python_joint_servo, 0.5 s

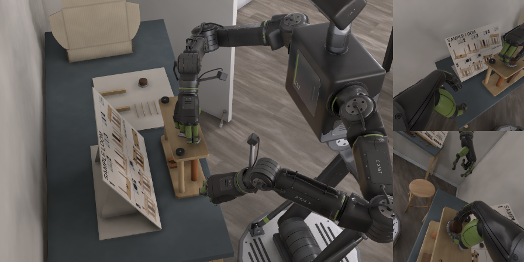R joints 69 36 -63 108 81 -71 -3, 444 -34 213, -1 1 -100, 34 94 1, 26, tips 15 25 124, 24 66 125, 7 66 125, -10 43 56, -22 42 51. L joints 62 75 -59 120 88 -53 38, 436 215 228, -13 -44 -89, -97 23 3, 36, tips 15 -21 124, 24 -73 126, 6 -72 125, -10 -40 66, -21 -39 59. Torso joints 447. Base. Camera 779 1195 1410, -20 -71 -68, -96 28 0
right.servo_j([1.211, 0.620, -1.100, 1.889, 1.410, -1.245, -0.056])
right.gripper.move(0.026)
right.move_thumb(0.015, 0.025, 0.124)
right.move_index(0.024, 0.066, 0.125)
right.move_middle(0.007, 0.066, 0.125)
right.move_ring(-0.010, 0.043, 0.056)
right.move_little(-0.022, 0.042, 0.051)
left.servo_j([1.083, 1.302, -1.038, 2.088, 1.530, -0.925, 0.668])
left.gripper.move(0.036)
left.move_thumb(0.015, -0.021, 0.124)
left.move_index(0.024, -0.073, 0.126)
left.move_middle(0.006, -0.072, 0.125)
left.move_ring(-0.010, -0.040, 0.066)
left.move_little(-0.021, -0.039, 0.059)
torso.move(0.447)
base.move(0.000, 0.000, 0.000)

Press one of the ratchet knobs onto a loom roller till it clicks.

right.servo_j([1.199, 0.622, -1.105, 1.887, 1.401, -1.235, -0.064])
right.gripper.move(0.011)
right.move_thumb(0.017, 0.044, 0.119)
right.move_index(0.022, 0.058, 0.122)
right.move_middle(0.006, 0.057, 0.121)
right.move_ring(-0.010, 0.042, 0.056)
right.move_little(-0.021, 0.042, 0.051)
left.servo_j([1.083, 1.301, -1.038, 2.087, 1.530, -0.926, 0.668])
left.move_thumb(0.014, -0.021, 0.124)
left.move_middle(0.006, -0.073, 0.125)
left.move_ring(-0.010, -0.041, 0.065)
left.move_little(-0.021, -0.039, 0.060)
